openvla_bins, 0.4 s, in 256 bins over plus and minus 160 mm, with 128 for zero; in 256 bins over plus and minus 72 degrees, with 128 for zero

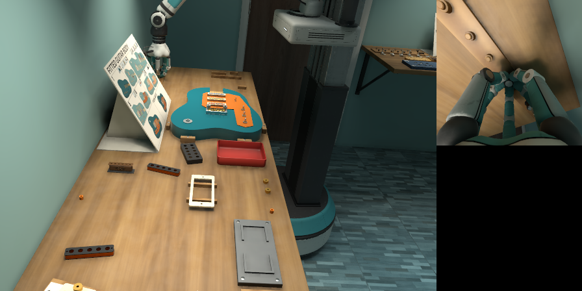R -280 -336 1735, -8 87 49, -3 -49 87, 13, tips 0 -15 146, 13 -4 146, 8 12 146, -9 12 147, -15 -5 146. Base. Camera 600, 7 -87 -49

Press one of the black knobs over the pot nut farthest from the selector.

130 114 120 128 128 128 0 128 128 128 128 128 128 128 128 128 128 128 128 129 128 128 128 128 128
